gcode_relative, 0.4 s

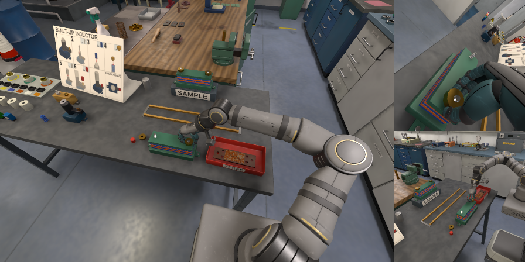R 374 294 90, 0 0 -100, 5 100 0, 27, tips 12 18 104, 18 58 105, 3 58 105. Base. Head 13 52. Camera 13 176 646, 60 14 -79, 23 -97 0

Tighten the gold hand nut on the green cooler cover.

G91 G1 X0.0 Y0.0 Z0.0 A-0.1 B0.0 C-6.0 S10.2
M100 (thumb) 1.9 14.1 -4.9
M100 (index) -0.4 -10.2 -3.7
M100 (middle) 0.8 -5.4 -1.1
